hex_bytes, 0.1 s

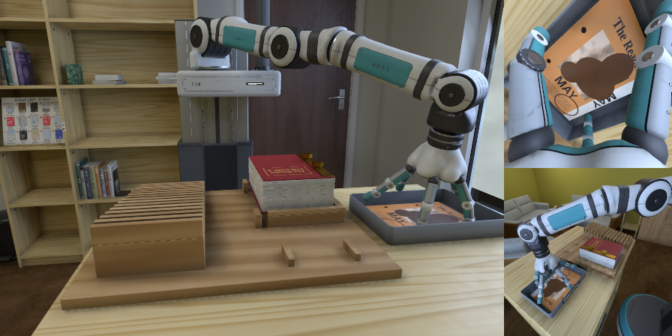R 364 269 652, -3 98 22, 13 22 -97, 158, tips 0 -90 146, 110 -36 132, 52 72 147, -53 72 147, -110 -36 132. Base. Camera 303, 0 26 96, 100 1 0

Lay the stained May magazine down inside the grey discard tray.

8027F37E0800800800000800800800800800800800800800800800800800800800800800800
